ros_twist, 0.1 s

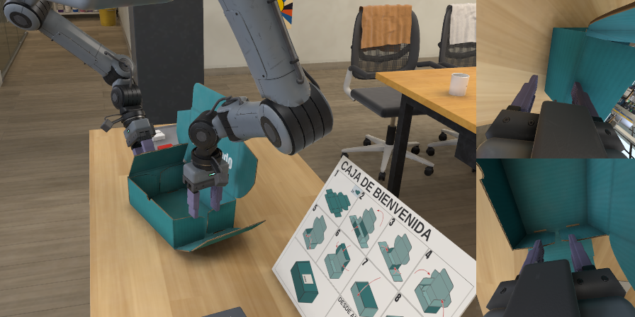R 210 -31 89, 2 10 -99, 99 -13 1, 49. L 245 259 85, -9 -59 -80, -12 -79 60, 66. Base. Camera -457 -859 706, 62 66 -42, 74 -68 2

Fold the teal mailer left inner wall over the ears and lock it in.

right_twist: {linear: {x: 0.000, y: 0.000, z: 0.000}, angular: {x: 0.00, y: 0.00, z: 0.00}}
right_gripper: {position: 0.052}
left_twist: {linear: {x: -0.022, y: -0.148, z: 0.011}, angular: {x: 0.02, y: 0.01, z: 0.11}}
left_gripper: {position: 0.066}
cmd_vel: {linear: {x: 0.000, y: 0.000}, angular: {z: 0.00}}
